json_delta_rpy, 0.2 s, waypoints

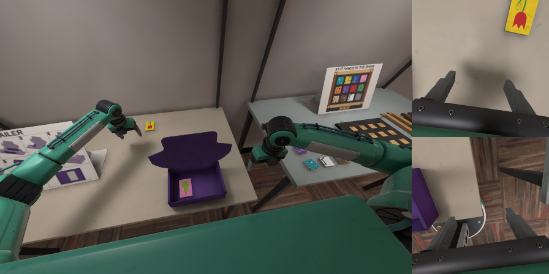R 361 -284 936, -3 -1 -100, 1 -100 1, 86. L 691 312 871, 16 0 -99, 3 -100 1, 86. Base. Camera 131 -13 1449, 63 -11 -76, -17 -99 0

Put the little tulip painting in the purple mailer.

{"right": {"position": {"x": -0.2, "y": 0.1, "z": 0.0}}, "left": {"position": {"x": 45.6, "y": -22.3, "z": 0.0}, "rotation": {"roll": 0.0, "pitch": -0.3, "yaw": 0.3}}, "base": {"forward": 0.0, "left": -0.1, "turn_left": 0.0}}
